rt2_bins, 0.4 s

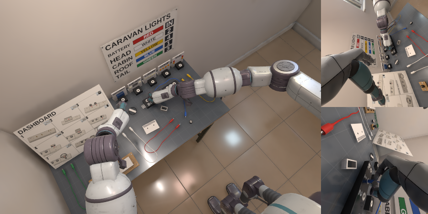R 853 201 852, 71 3 -70, 4 100 8, 0, tips 25 44 134, 27 68 136, 9 56 79. L 709 485 1123, 52 25 -82, -43 90 0, 119, tips 21 14 152, 30 -130 154, 6 -130 154. Base. Camera 366 461 1911, 34 -22 -92, -53 -85 0

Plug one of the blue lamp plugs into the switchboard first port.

0 129 129 127 128 128 128 255 128 128 128 128 128 128 128 128 128 128 128 128 128 128 128 0 128 128 128 128 128 128 128 128 128 128 128 128
